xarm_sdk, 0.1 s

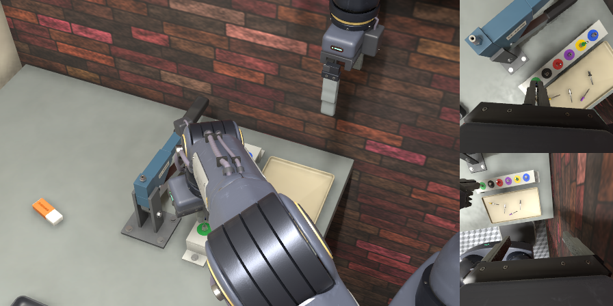R 349 -278 1032, 0 0 -100, 0 -100 0, 110. L 490 -72 858, 20 -17 -97, -65 -76 0, 4. Camera 151 464 1688, 32 -60 -74, -89 -46 -2
right.set_servo_cartesian([348.8, -277.6, 1032.2, -179.9, 0.1, 0.0])
right.set_gripper_position(850)
left.set_servo_cartesian([490.2, -71.7, 857.7, -179.8, -15.1, -40.7])
left.set_gripper_position(28)

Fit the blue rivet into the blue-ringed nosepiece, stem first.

right.set_servo_cartesian([348.6, -277.5, 1032.3, -179.9, 0.1, 0.0])
left.set_servo_cartesian([490.6, -81.4, 886.1, -179.7, -15.1, -40.8])
left.set_gripper_position(0)
